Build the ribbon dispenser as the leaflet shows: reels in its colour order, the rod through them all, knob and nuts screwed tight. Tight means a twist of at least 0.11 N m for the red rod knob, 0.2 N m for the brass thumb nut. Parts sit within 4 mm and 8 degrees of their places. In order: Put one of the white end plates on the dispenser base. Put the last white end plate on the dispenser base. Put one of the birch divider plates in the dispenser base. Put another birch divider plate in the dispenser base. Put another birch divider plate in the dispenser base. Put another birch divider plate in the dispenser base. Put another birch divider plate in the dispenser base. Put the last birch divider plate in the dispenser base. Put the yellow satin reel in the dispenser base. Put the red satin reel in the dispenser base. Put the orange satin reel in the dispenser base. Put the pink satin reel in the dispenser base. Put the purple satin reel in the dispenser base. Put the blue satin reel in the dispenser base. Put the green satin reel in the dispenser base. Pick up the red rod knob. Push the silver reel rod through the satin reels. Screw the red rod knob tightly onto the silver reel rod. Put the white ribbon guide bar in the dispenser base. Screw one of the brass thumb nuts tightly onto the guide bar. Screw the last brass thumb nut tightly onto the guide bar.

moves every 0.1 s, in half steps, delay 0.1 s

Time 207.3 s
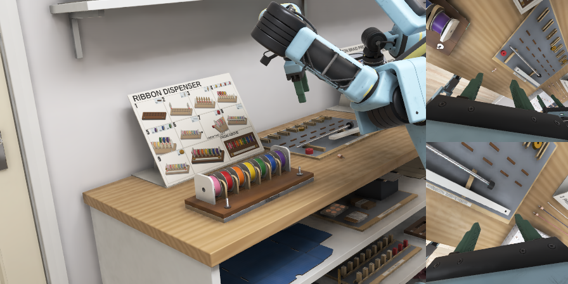C516 R634598698503598521506479598076e709557683 L562579624525594522524472593053e534519536

L510568546501440462500
L512568546498442459500
L512566544496444457500
L510564544494448457500
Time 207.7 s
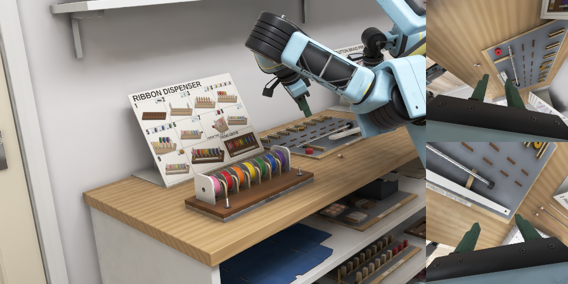C516 R634598698503598521506479598076e709557683 L565594634539585535474474593036e531524541

L510564542494450457500e470554526
L509556538493458461500e469562522
L506544529492468467500e474558515
L503528521495478477500e484540512
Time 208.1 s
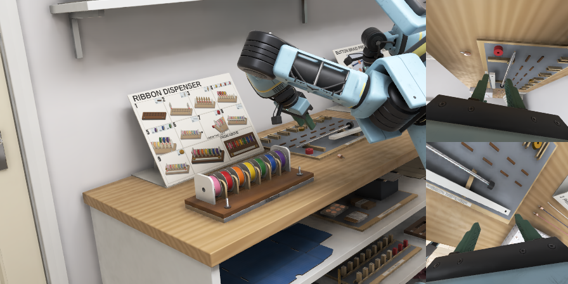C516 R634598698503598521506479598076e709557683 L567606642549575545439492579036e525534548

L502518512498486486500
L501508506499492494500
hold
hold
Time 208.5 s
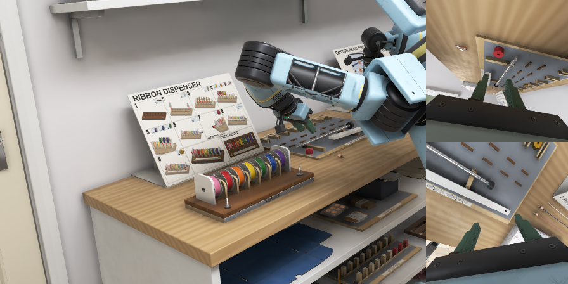C516 R634598698503598521506479598076e709557683 L568609644551571548432500573036e523539549

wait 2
L502510498
L503522496
L503542492
L503556492502500498500
